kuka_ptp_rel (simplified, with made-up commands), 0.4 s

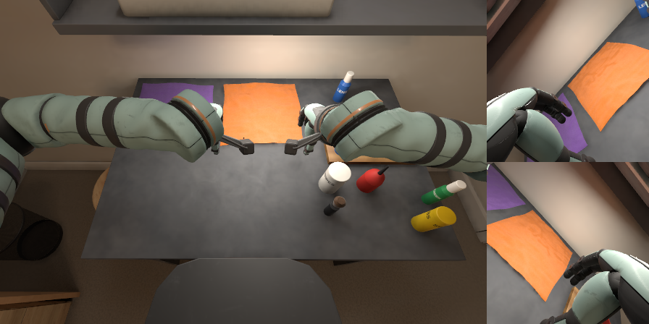R joints 58 53 -51 138 77 -124 124, 434 -135 163, 5 0 -100, 100 0 5, 58, tips 13 4 104, 18 75 105, 3 74 105. L joints 74 42 -65 130 82 -128 138, 435 57 163, 5 0 -100, -100 1 -5, 58, tips 13 -4 104, 18 -75 105, 3 -74 105. Torso joints 203. Base. Head 0 52. Camera 155 0 565, 47 0 -88, 0 -100 0

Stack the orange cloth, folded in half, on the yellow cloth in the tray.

R: PTP_REL {A1 -2.29, A2 -0.76, A3 0.36, A4 -4.43, A5 -4.71, A6 5.82, A7 -6.76}
R: GRIP(58.3)
L: PTP_REL {A1 -2.70, A2 -1.15, A3 0.31, A4 -4.39, A5 -5.74, A6 4.89, A7 -5.57}
L: GRIP(58.0)
